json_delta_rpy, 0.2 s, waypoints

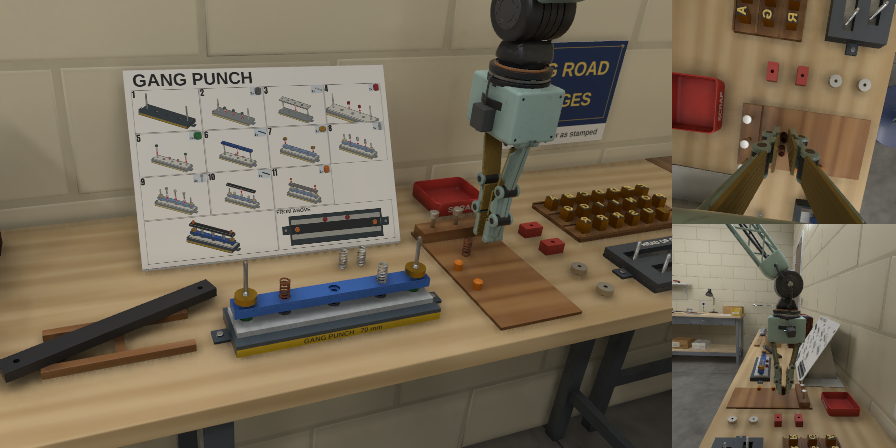R 886 70 57, 0 0 -100, -100 0 0, 13. Camera 142 645 533, 81 -33 -48, -35 -94 6

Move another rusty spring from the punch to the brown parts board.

{"arm": {"position": {"x": 0.0, "y": 0.1, "z": -20.0}, "grip": 0.18}}
